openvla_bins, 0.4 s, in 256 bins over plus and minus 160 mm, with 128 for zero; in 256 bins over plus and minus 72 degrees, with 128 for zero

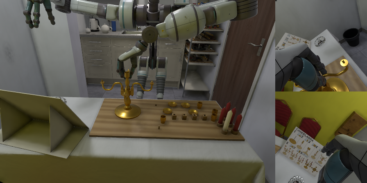R -470 -347 834, -1 89 46, -16 45 -88, 119, tips 21 -14 152, 30 130 154, 6 130 155. L -56 -89 929, -1 91 41, 100 0 1, 3, tips 22 -46 153, 33 -69 155, 10 -69 154. Base. Camera 565, 1 -89 -46

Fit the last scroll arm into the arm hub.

128 128 128 128 128 128 255 128 128 128 128 128 128 128 128 128 128 135 132 128 128 128 0 128 128 128 128 128 128 128 128 128 128 128 128
